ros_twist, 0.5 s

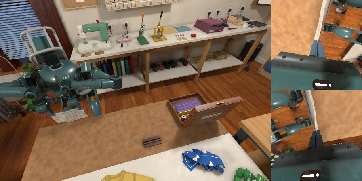R 316 -68 173, 1 0 -100, 100 -1 1, 2. L 322 122 176, 0 1 -100, -100 1 0, 2. Base. Camera 976 416 864, -71 13 -69, 24 97 -6

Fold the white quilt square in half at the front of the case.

right_twist: {linear: {x: -0.031, y: 0.149, z: -0.008}, angular: {x: 0.00, y: 0.02, z: 0.00}}
right_gripper: {position: 0.001}
left_twist: {linear: {x: -0.030, y: 0.149, z: -0.007}, angular: {x: 0.00, y: 0.00, z: 0.00}}
left_gripper: {position: 0.000}
cmd_vel: {linear: {x: 0.000, y: 0.000}, angular: {z: 0.000}}
